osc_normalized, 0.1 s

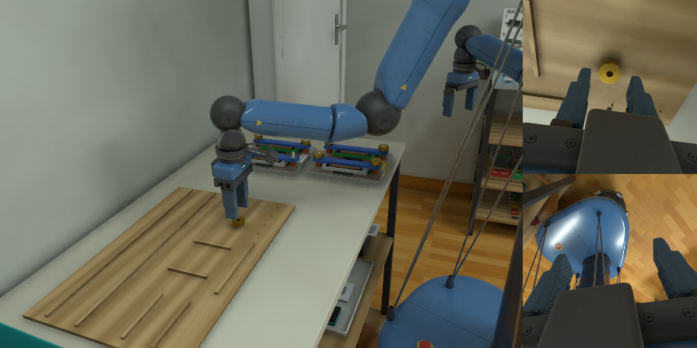R 243 -262 81, 0 0 -100, -26 -97 0, 94. L 368 591 55, 1 0 -100, 37 -93 0, 43. Base. Camera -324 1152 567, 66 -61 -44, -70 -71 -6

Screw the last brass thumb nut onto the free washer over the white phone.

[0.000, 0.000, 0.000, 0.000, 0.000, 0.000, -1.00, 0.000, 0.000, 0.000, 0.000, 0.000, 0.000, 0.09, 0.000, 0.000, 0.000]
